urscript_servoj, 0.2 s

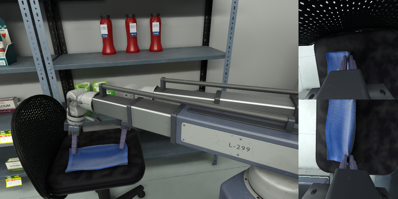R joints -58 183 186 7 -79 -31, 457 539 520, 1 23 -97, 100 -3 0, 8. L joints 52 122 128 -7 -79 38, 461 734 520, 3 23 -97, 100 -3 2, 7. Torso joints 264. Camera -247 513 1028, 91 -13 -40, -15 -99 -3
servoj([-1.0164, 0.183, 0.186, 0.1174, -1.3702, -0.5353]) # right
rq_move(231) # right
servoj([0.8989, 0.122, 0.128, -0.1242, -1.3743, 0.6579]) # left
rq_move(232) # left
set_torso([0.264])

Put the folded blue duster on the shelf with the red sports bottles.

rq_move(255) # right
rq_move(241) # left
set_torso([0.292])
